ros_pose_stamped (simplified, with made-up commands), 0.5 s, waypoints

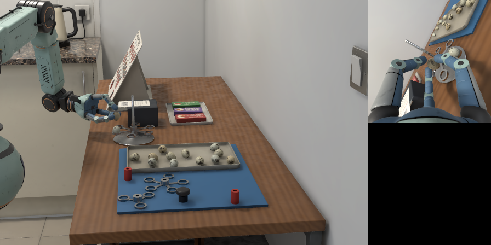R 465 142 90, 48 -87 -8, -9 4 -99, 21, tips 0 -16 145, 18 9 146, -18 8 147. Base. Camera -391 -1524 637, 54 79 -30, 82 -57 -1
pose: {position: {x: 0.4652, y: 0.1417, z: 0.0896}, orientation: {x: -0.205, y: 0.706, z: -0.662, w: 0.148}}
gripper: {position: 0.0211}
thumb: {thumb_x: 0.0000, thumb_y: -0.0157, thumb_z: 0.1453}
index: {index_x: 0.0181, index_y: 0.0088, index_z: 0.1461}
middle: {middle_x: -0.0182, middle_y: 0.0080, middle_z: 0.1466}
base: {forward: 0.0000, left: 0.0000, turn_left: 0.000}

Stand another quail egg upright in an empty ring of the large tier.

pose: {position: {x: 0.4772, y: 0.1490, z: 0.0646}, orientation: {x: -0.238, y: 0.694, z: -0.653, w: 0.186}}
gripper: {position: 0.0065}
index: {index_x: 0.0128, index_y: 0.0080, index_z: 0.1444}
middle: {middle_x: -0.0125, middle_y: 0.0069, middle_z: 0.1447}
base: {forward: -0.0003, left: -0.0001, turn_left: 0.000}
